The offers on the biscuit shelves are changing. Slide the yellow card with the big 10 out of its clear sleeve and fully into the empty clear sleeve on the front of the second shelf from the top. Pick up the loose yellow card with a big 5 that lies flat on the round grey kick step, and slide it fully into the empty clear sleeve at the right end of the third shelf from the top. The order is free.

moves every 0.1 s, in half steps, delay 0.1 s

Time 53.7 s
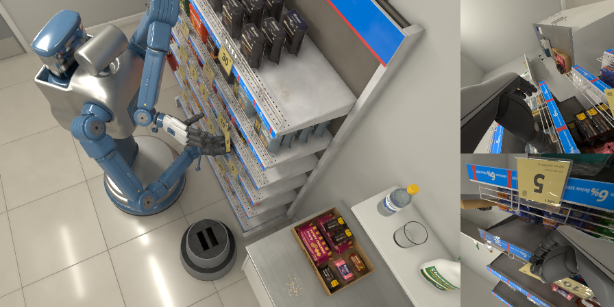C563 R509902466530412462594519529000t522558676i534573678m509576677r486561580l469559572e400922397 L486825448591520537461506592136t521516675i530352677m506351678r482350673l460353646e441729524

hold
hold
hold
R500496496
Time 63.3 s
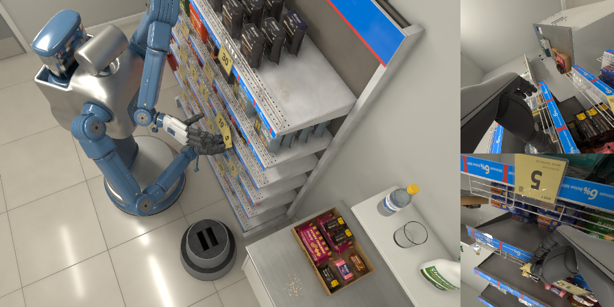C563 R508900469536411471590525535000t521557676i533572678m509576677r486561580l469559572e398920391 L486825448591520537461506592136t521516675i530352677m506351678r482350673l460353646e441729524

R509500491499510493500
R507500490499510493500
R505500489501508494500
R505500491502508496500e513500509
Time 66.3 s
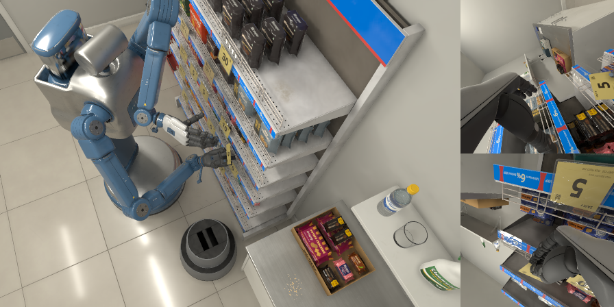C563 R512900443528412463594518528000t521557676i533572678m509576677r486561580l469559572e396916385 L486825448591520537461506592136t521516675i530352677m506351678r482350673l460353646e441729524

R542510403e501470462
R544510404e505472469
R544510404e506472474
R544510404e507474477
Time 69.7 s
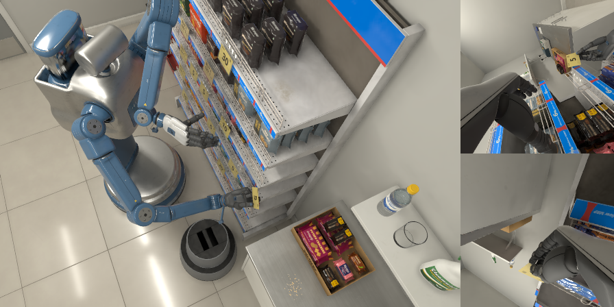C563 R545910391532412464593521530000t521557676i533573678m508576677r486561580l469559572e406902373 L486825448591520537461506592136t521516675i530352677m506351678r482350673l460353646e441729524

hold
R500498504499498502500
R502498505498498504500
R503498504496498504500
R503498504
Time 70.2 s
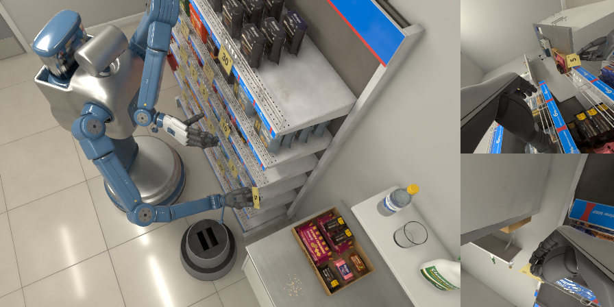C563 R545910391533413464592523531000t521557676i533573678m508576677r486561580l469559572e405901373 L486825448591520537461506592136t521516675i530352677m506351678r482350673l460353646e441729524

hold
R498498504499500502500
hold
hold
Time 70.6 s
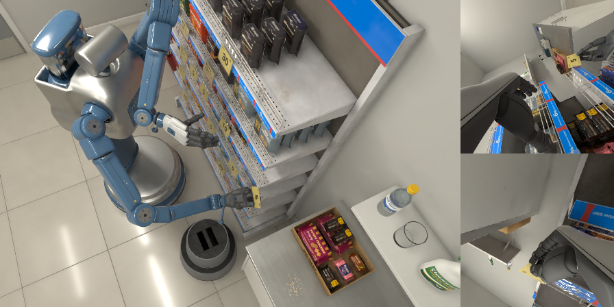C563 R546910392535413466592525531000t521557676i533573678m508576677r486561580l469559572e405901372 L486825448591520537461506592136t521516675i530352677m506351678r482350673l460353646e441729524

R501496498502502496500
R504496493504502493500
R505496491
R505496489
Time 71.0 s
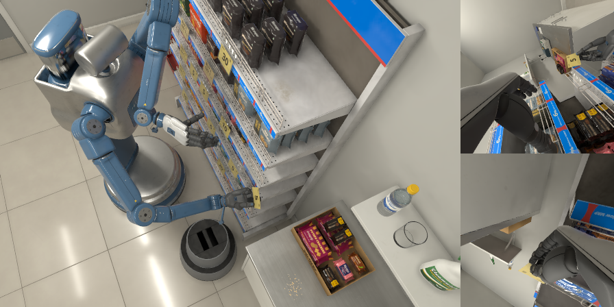C563 R546910391533412465593522530000t521557676i533573678m508576677r486561580l469559572e406901374 L486825448591520537461506592136t521516675i530352677m506351678r482350673l460353646e441729524

R504496488
R503496490
R503496495502500501500
Rt502516494i498492496m500493496
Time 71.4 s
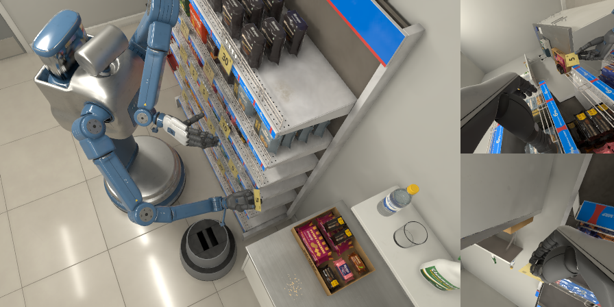C563 R547910388532412464593522530000t521557676i533573678m508576677r486561580l469559572e407901374 L486825448591520537461506592136t521516675i530352677m506351678r482350673l460353646e441729524

R498498504
hold
hold
hold
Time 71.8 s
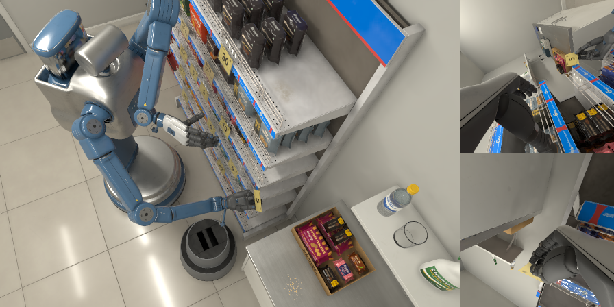C563 R547910388532413464593522530000t521558676i533573677m509576677r486561580l469559572e407901374 L486825448591520537461506592136t521516675i530352677m506351678r482350673l460353646e441729524

R499496502
R497496501
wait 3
R500496504
hold
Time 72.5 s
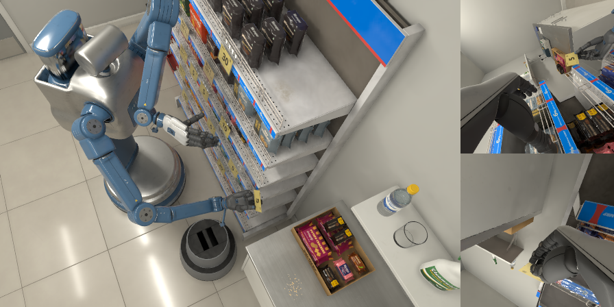C563 R547910387532413463593522530000t521558676i533573677m509576677r486561580l469559572e407901374 L486825448591520537461506592136t521516675i530352677m506351678r482350673l460353646e441729524

R500496504
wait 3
R498498504
R497498505
R495498509
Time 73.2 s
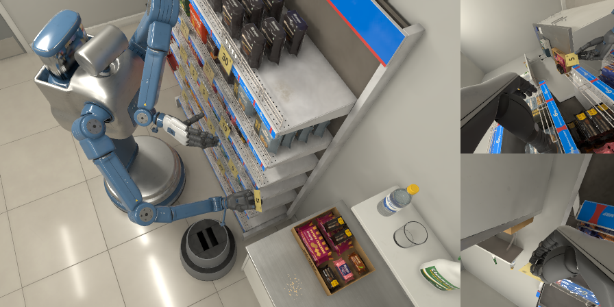C563 R547910388532413463593522530000t521558676i533573677m509576677r486561580l469559572e407901374 L486825448591520537461506592136t521516675i530352677m506351678r482350673l460353646e441729524

R495496509
R496496507
R496496507
R496498507
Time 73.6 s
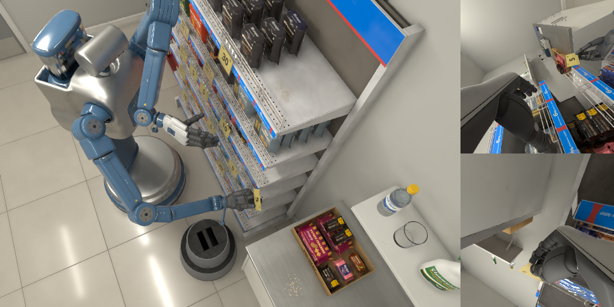C563 R547910389532413463593522530000t521558676i533573677m509576677r486561580l469559572e407901374 L486825448591520537461506592136t521516675i530352677m506351678r482350673l460353646e441729524

R496496507
R496496507
hold
hold
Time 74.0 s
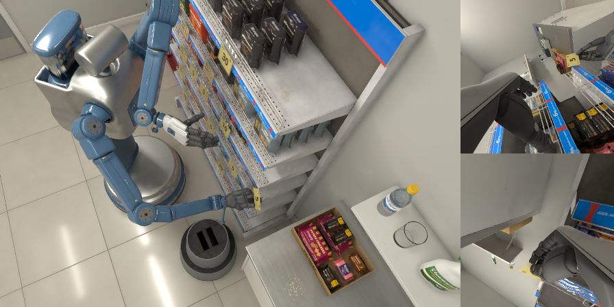C563 R546910390532413463593522530000t521558676i533573677m509576677r486561580l469559572e406901374 L486825448591520537461506592136t521516675i530352677m506351678r482350673l460353646e441729524

R499496502
hold
hold
hold
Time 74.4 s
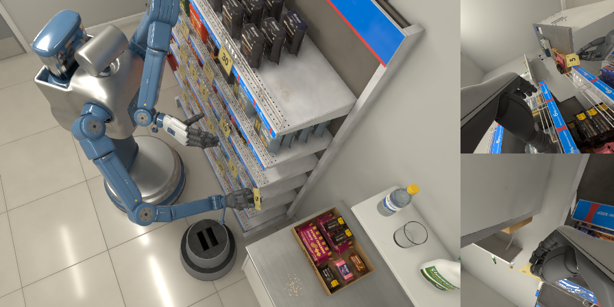C563 R546910390532413463593522530000t521558676i533573677m509576677r486561580l469559572e406901374 L486825448591520537461506592136t521516675i530352677m506351678r482350673l460353646e441729524

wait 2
R500494500496490503500
R501492498496480504500
R500490496496476507500
R501492498497476510500
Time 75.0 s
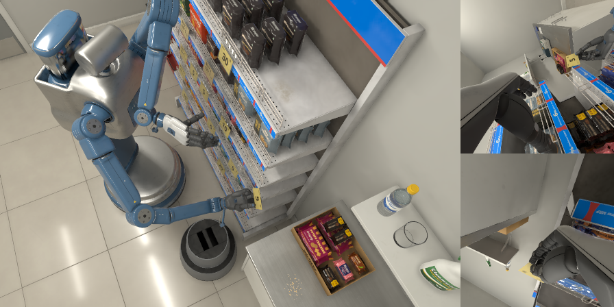C563 R547910390537413468589524538000t521558676i533573677m509576677r486561580l469559572e405899371 L486825448591520537461506592136t521516675i530352677m506351678r482350673l460353646e441729524

R503492499497478510500
R502494501499478511500
R499494502498476513500
R499494502498478513500
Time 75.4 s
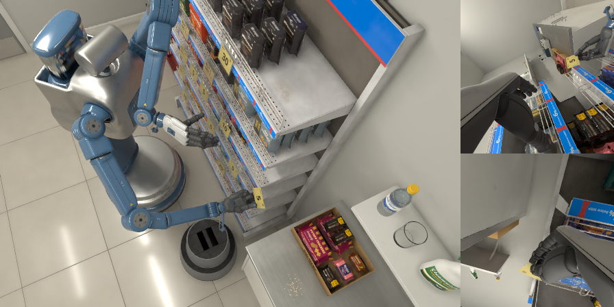C563 R548909390549416475580531552000t521558676i533573677m509576677r486561580l469559572e403892364 L486825448591520537461506592136t521516675i530352677m506351678r482350673l460353646e441729524

R499496502499486506500
hold
hold
hold
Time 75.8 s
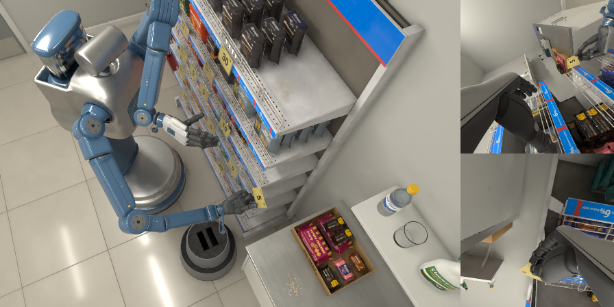C563 R548909390554418480573534559000t521558676i533573677m509576677r486561580l469559572e402888359 L486825448591520537461506592136t521516675i530352677m506351678r482350673l460353646e441729524

hold
hold
R500496500495498497500
R501494498489496495500
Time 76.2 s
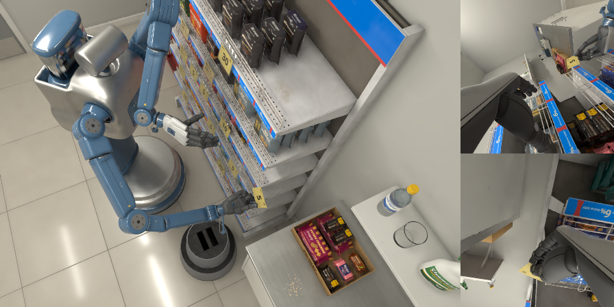C563 R548909390554418480573534559000t521558676i533573677m509576677r486561580l469559572e402888359 L486825448591520537461506592136t521516675i530352677m506351678r482350673l460353646e441729524

R503494499488494494500
R503496499488494494500
R501498498486494493500
R502498496487494491500
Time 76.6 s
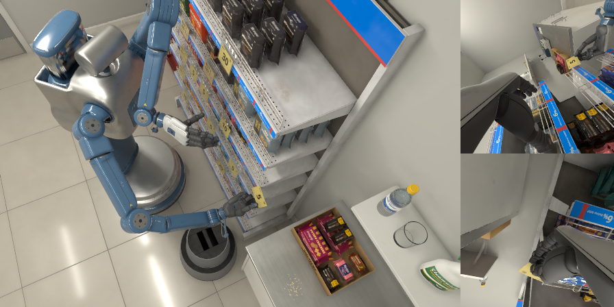C563 R549908390550414490573536558000t521558676i533573677m509576677r486561580l469559572e404886360 L486825448591520537461506592136t521516675i530352677m506351678r482350673l460353646e441729524

R502498496488494492500
R501498498489496495500
R498498499493498496500
hold
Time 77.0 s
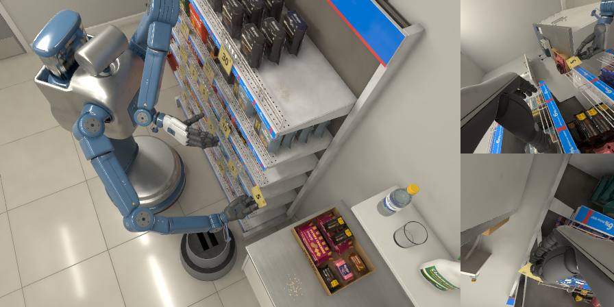C563 R549908389546411500572537558000t521558676i533573677m509576677r486561580l469559572e407885361 L486825448591520537461506592136t521516675i530352677m506351678r482350673l460353646e441729524

hold
hold
R502492501495500497500
R503486499488498492500
R504484497487496491500
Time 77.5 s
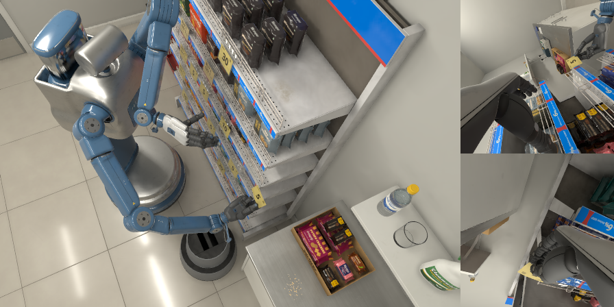C563 R549908389545411501573538558000t521558676i533573677m509576677r486561580l469559572e408885362 L486825448591520537461506592136t521516675i530352677m506351678r482350673l460353646e441729524

R504486500486496493500
R504484500486496493500
R504486500486494493500
R504486502488494492500
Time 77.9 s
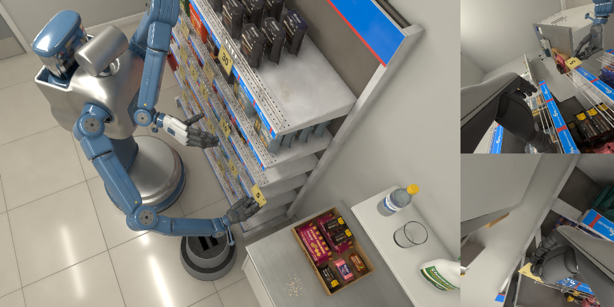C563 R550906389540409512573539556000t521558676i533573677m509576677r486561580l469559572e411883363 L486825448591520537461506592136t521516675i530352677m506351678r482350673l460353646e441729524

R504486502488494492500
R504490502
hold
hold
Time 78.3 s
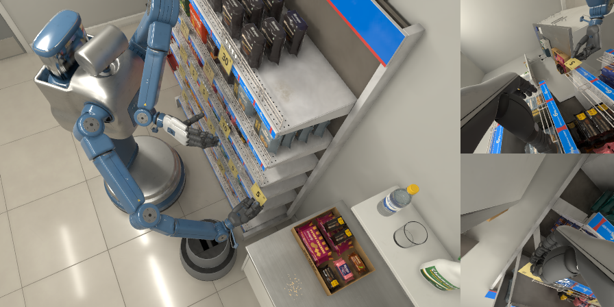C563 R551904389535408520573540556000t521558676i533573677m509576677r486561580l469559572e415882364 L486825448591520537461506592136t521516675i530352677m506351678r482350673l460353646e441729524

hold
R496496504
R496496507
R495498509
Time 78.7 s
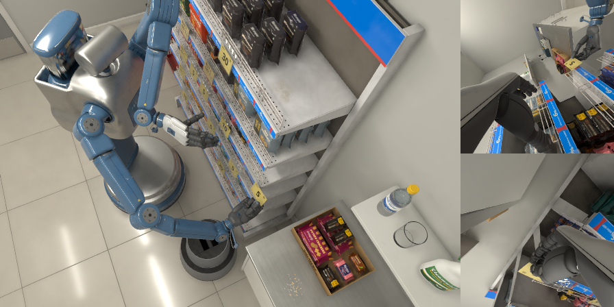C563 R551904389535408520573540556000t521558676i533573677m509576677r486561580l469559572e415882364 L486825448591520537461506592136t521516675i530352677m506351678r482350673l460353646e441729524

R495498509
R495496509
R496496507
hold
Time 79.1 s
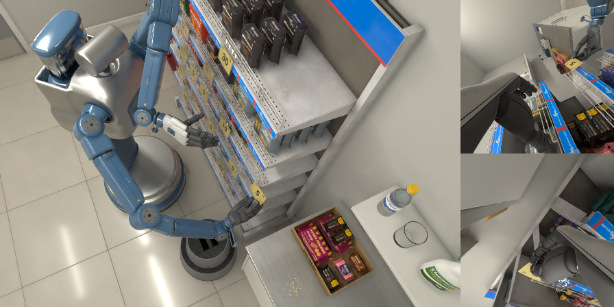C563 R550904391535408520573540556000t521558676i533573677m509576677r486561580l469559572e414882364 L486825448591520537461506592136t521516675i530352677m506351678r482350673l460353646e441729524

hold
hold
R497496505
R495496509
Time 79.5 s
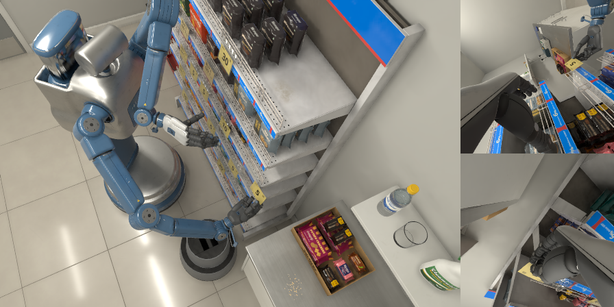C563 R550904391535408520573540556000t521558676i533573677m509576677r486561580l469559572e414882364 L486825448591520537461506592136t521516675i530352677m506351678r482350673l460353646e441729524

R494496512
R494496512
R495496511
R493496510
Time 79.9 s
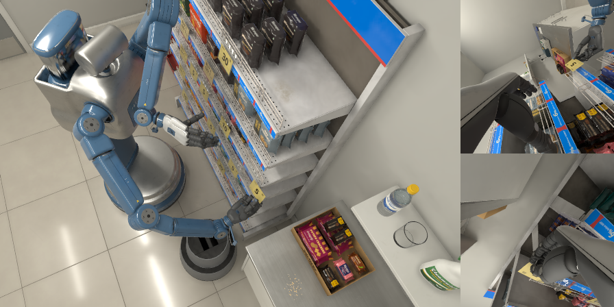C563 R549904393535408520573540556000t521558676i533573677m509576677r486561580l469559572e413882363 L486825448591520537461506592136t521516675i530352677m506351678r482350673l460353646e441729524

R494496512
R494496512
R494496512
R494498512498500499500
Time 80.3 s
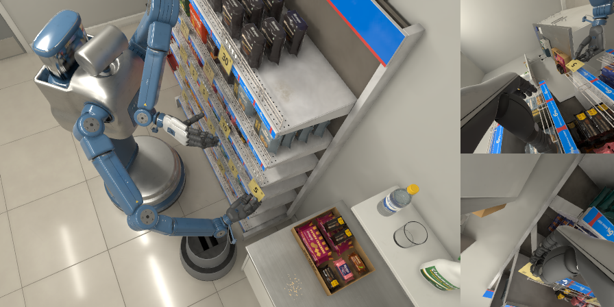C563 R548904395535408520573540556000t521558676i533573677m509576677r486561580l469559572e412882362 L486825448591520537461506592136t521516675i530352677m506351678r482350673l460353646e441729524

R494496512
R494496512
R494496512
R495498513
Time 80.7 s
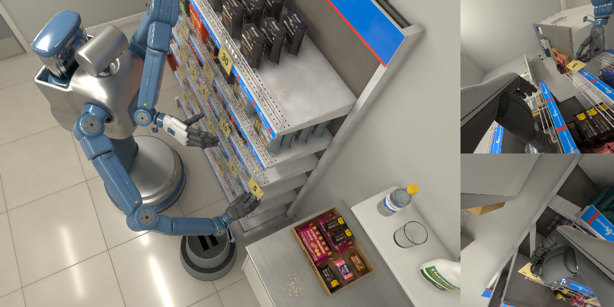C563 R547904397535408520573540555000t521558676i533574677m509576677r486561580l469559572e411882362 L486825448591520537461506592136t521516675i530352677m506351678r482350673l460353646e441729524

R495496513
R494496512
R494496512
R494496512
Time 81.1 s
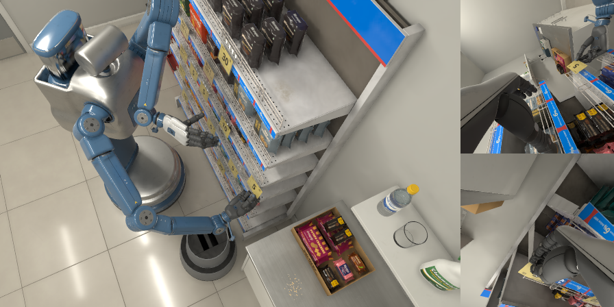C563 R546904399535408520573540555000t521558676i533574677m509576677r486561580l469559572e411882362 L486825448591520537461506592136t521516675i530352677m506351678r482350673l460353646e441729524

R494496512
R494496512
hold
R499496502
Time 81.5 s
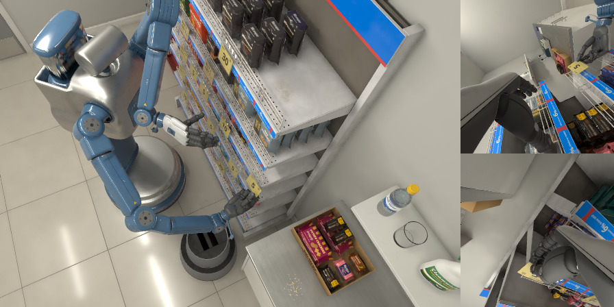C563 R545904401535408520573540556000t521558676i533574677m509576677r486561580l469559572e410883361 L486825448591520537461506592136t521516675i530352677m506351678r482350673l460353646e441729524

hold
hold
hold
hold
hold
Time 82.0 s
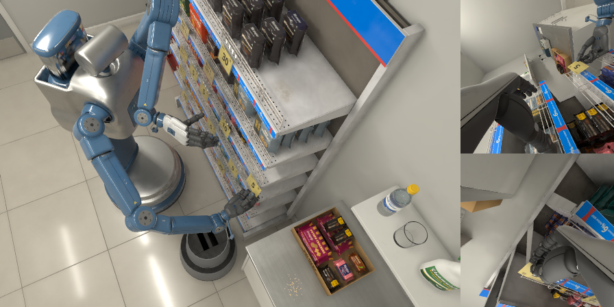C563 R545904401534408521573540555000t521558676i533574677m509576677r486561580l469559572e410883361 L486825448591520537461506592136t521516675i530352677m506351678r482350673l460353646e441729524

Rt502512496i499493498m499494497
R499496502t501504499i500497499m500498499
Rt500499500i499500500m500501500
Ri499501500
Rm500501500
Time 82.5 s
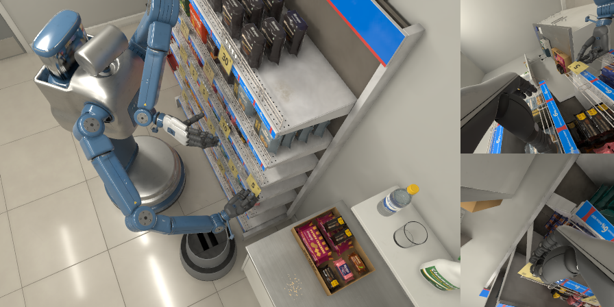C563 R545904401534408521573540555000t521557676i534574678m509576677r486561580l469559572e410883361 L486825448591520537461506592136t521516675i530352677m506351678r482350673l460353646e441729524

Rt500499500i500501500m500501500
Rt500498500i500503500m500503500
Rt500496499i500504499m500504499
Rt500497500m500503500
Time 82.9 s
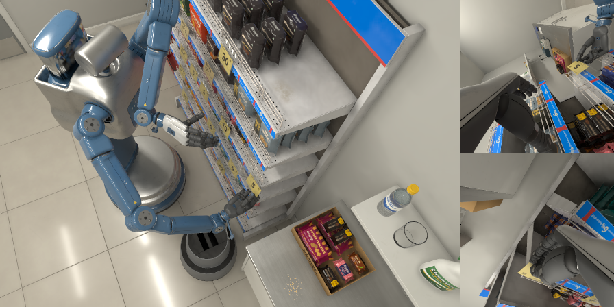C563 R545904401535408521573540555001t521555676i533576678m509578677r486561580l469559572e410883361 L486825448591520537461506592136t521516675i530352677m506351678r482350673l460353646e441729524

Ri501503500r500498503l501498503
Rt501497501i501504501m500502501r500496505l501496504
Rt501494501i501507501m500505501r500497509l501498507
Rt500493500i500507500m500506500r500499506l500499505
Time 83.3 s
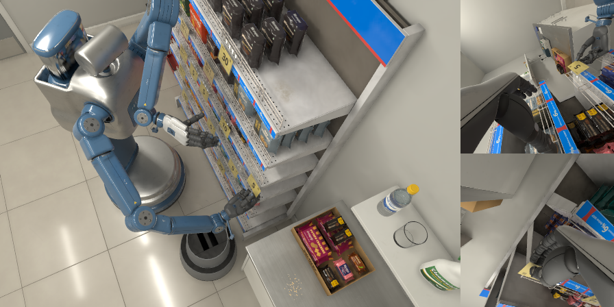C563 R545904401535408521573540555008t521552676i534581678m509582677r486559582l469557575e410883361 L486825448591520537461506592136t521516675i530352677m506351678r482350673l460353646e441729524

Rt500495500i500505500m500505500r500500504
Rm500502500r500500503l500500502
Rr500500503l501500502
Rr500500503l501500502
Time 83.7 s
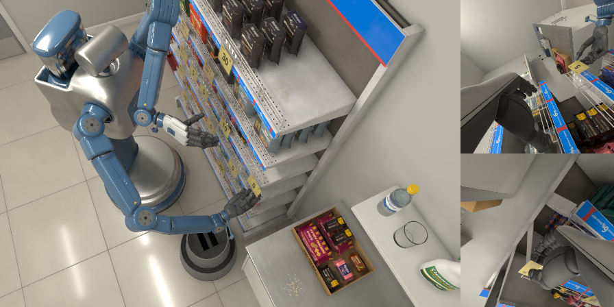C563 R545904401535408521573540555021t521545676i534587678m509588677r486558589l469556580e410883361 L486825448591520537461506592136t521516675i530352677m506351678r482350673l460353646e441729524

Rr500500503l501500502
Rl500500503
hold
hold
hold
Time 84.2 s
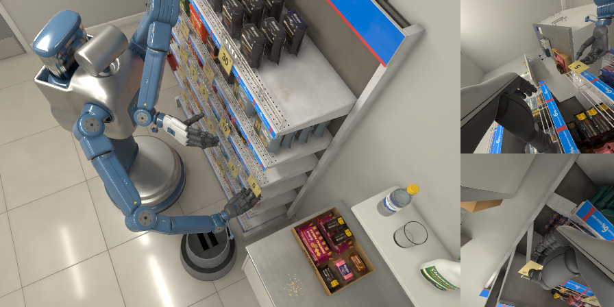C563 R545904401535408521573540555021t521545677i534588678m509588678r486558593l469556585e410883361 L486825448591520537461506592136t521516675i530352677m506351678r482350673l460353646e441729524

R504496493500506500500l501500500
R507496481498510499500
R508496475496512498500
R508498475496512498500
R509498478499514497500
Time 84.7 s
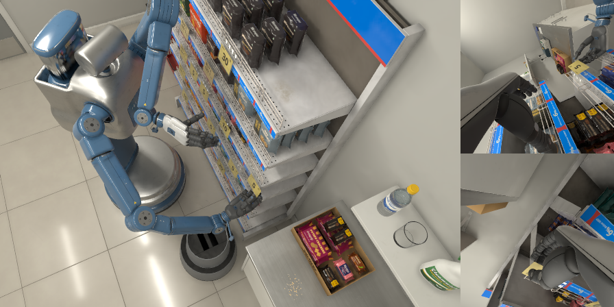C563 R547903397535408520576540551021t521545677i534588678m509588678r486558593l470556585e410883361 L486825448591520537461506592136t521516675i530352677m506351678r482350673l460353646e441729524

R509496478499514497500
R509496478498512499500
R507496477498512499500
R496494482498508504500
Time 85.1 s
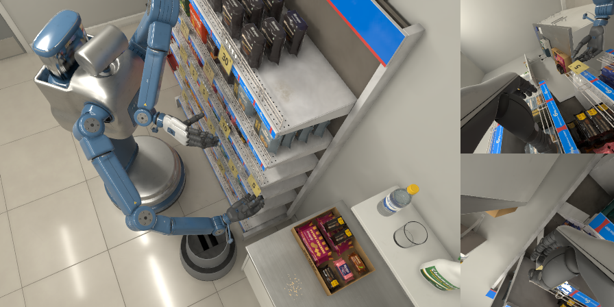C563 R549903391535408518581539543021t521545677i534588678m509588678r486558593l470556585e410885362 L486825448591520537461506592136t521516675i530352677m506351678r482350673l460353646e441729524

R484492492496502507500
R479490505497500505500
R484494519
R486496527
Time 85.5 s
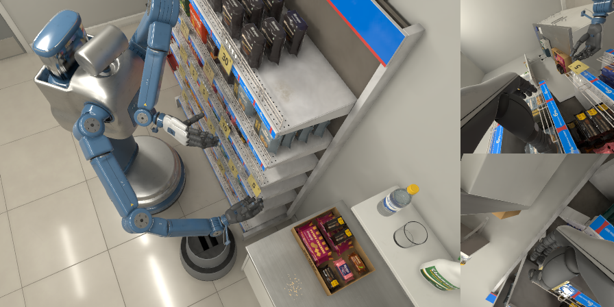C563 R547903389538410518582543539021t521545677i534588678m509588678r486558593l470556585e406883359 L486825448591520537461506592136t521516675i530352677m506351678r482350673l460353646e441729524

R489498526
R489498526
R487498525
R486496527
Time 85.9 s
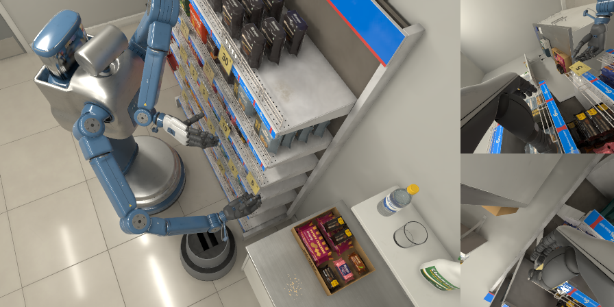C563 R545903394539410518582543539021t521545677i534588678m509588678r486558593l470556585e404884358 L486825448591520537461506592136t521516675i530352677m506351678r482350673l460353646e441729524

R487496525
R492496516
hold
hold
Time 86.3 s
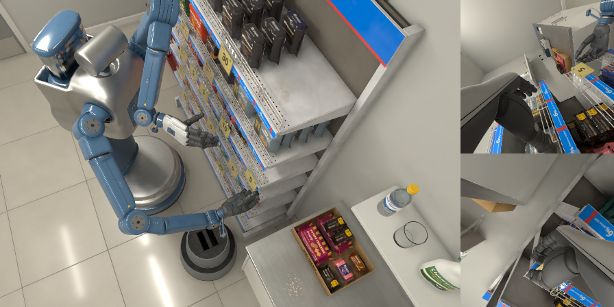C563 R543903398539410518582543539021t521545677i534588678m509588678r486558593l470556585e402885358 L486825448591520537461506592136t521516675i530352677m506351678r482350673l460353646e441729524

hold
R497496505
R496496507
R495498509
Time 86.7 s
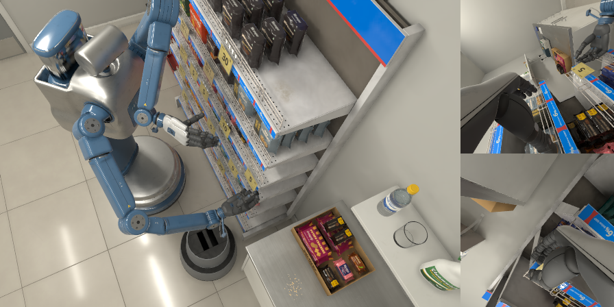C563 R543903398539410518582543539021t521545677i534588678m509588678r486558593l470556585e402884358 L486825448591520537461506592136t521516675i530352677m506351678r482350673l460353646e441729524

R495498509
R495496509
R496496507
R496498507
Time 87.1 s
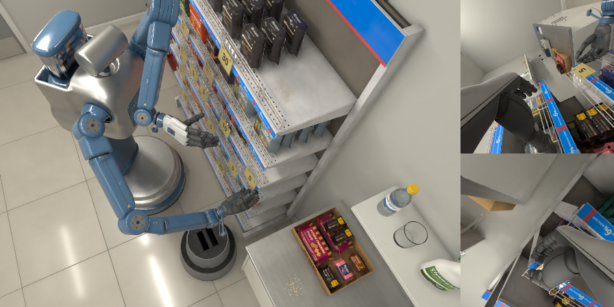C563 R542903400539410518582543539021t521545677i534588678m509588678r486558593l470556585e402885358 L486825448591520537461506592136t521516675i530352677m506351678r482350673l460353646e441729524

R495498509
R495496509
R495498509
R499498502
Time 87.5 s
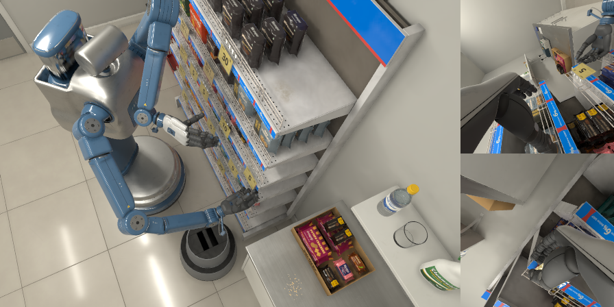C563 R542903400539410518582543539022t521545677i534588678m509588678r486558593l470556585e401885358 L486825448591520537461506592136t521516675i530352677m506351678r482350673l460353646e441729524

hold
hold
hold
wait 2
R496496500
